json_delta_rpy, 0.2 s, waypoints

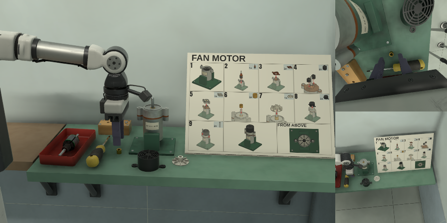R 651 -232 48, 0 0 -100, -100 0 0, 39. Camera -285 -422 472, 94 5 -34, 6 -100 0

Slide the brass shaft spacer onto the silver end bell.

{"arm": {"position": {"x": 0.0, "y": 0.0, "z": -0.2}, "rotation": {"roll": -0.1, "pitch": -0.1, "yaw": 0.1}, "grip": 0.31}}
